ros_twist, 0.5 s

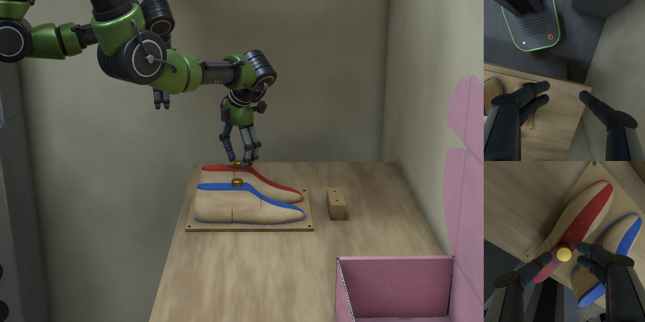R 486 16 117, 2 -1 -100, 33 -94 2, 37, tips 0 -27 146, 12 26 147, -12 27 147. L 362 236 225, -1 -1 -100, 28 96 -1, 44, tips 0 31 146, 12 -30 146, -12 -30 147. Base. Camera -95 -1433 669, 35 87 -34, 92 -38 -2

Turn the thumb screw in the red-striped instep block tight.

right_twist: {linear: {x: 0.000, y: 0.001, z: 0.000}, angular: {x: 0.00, y: 0.01, z: 1.99}}
right_gripper: {position: 0.037}
right_thumb: {thumb_x: 0.000, thumb_y: 0.000, thumb_z: 0.000}
right_index: {index_x: 0.000, index_y: 0.000, index_z: 0.000}
right_middle: {middle_x: 0.000, middle_y: 0.000, middle_z: 0.000}
left_twist: {linear: {x: 0.000, y: 0.000, z: 0.000}, angular: {x: 0.00, y: 0.00, z: 0.00}}
left_gripper: {position: 0.045}
left_thumb: {thumb_x: 0.000, thumb_y: 0.000, thumb_z: 0.000}
left_index: {index_x: 0.000, index_y: 0.000, index_z: 0.000}
left_middle: {middle_x: 0.000, middle_y: 0.000, middle_z: 0.000}
cmd_vel: {linear: {x: 0.000, y: 0.000}, angular: {z: 0.000}}
